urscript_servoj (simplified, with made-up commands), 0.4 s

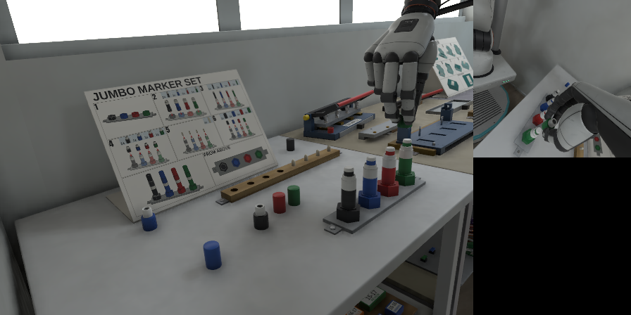R joints 16 12 87 -13 126 -167, 506 -19 1012, 0 1 -100, -30 95 0, 17, tips 21 47 177, 34 84 178, 9 85 178, -14 61 79, -31 59 72. Torso joints 376. Base. Camera 60 553 1167, 87 -37 -32, -42 -90 -10
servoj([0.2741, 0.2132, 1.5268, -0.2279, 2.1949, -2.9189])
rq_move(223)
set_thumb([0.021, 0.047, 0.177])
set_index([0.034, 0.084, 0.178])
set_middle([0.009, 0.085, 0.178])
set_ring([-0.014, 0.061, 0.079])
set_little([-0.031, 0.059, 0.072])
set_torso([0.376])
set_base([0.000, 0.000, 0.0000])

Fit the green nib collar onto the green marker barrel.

servoj([0.2924, 0.2205, 1.6047, -0.1716, 2.0954, -2.9223])
rq_move(251)
set_thumb([0.023, 0.067, 0.170])
set_index([0.032, 0.074, 0.174])
set_middle([0.008, 0.076, 0.174])
set_ring([-0.014, 0.062, 0.079])
set_little([-0.030, 0.059, 0.072])
